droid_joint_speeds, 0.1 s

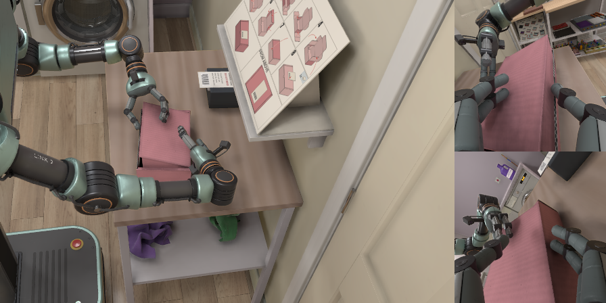R joints 35 -6 45 70 -95 44, 537 42 895, -19 95 -24, 58 -8 -81, 59, tips 0 -39 146, 12 38 147, -12 37 146. L joints -3 19 101 85 -82 -10, 431 116 901, 13 -92 -37, -94 0 -34, 60, tips 0 38 146, 12 -38 147, -12 -39 147. Torso joints 734. Base. Camera 345 -886 1967, 21 61 -76, 97 -20 10

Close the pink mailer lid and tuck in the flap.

[-0.02, 0.00, 0.05, 0.00, -0.01, 0.02, 0.54, 0.000, 0.000, 0.000, 0.000, 0.000, 0.000, 0.000, 0.000, 0.000, 0.28, -0.13, -0.24, -0.24, -0.48, 0.79, 0.53, 0.000, 0.010, 0.001, 0.000, 0.000, 0.000, 0.000, 0.000, 0.000, 0.000, 0.000, 0.000, 0.00]
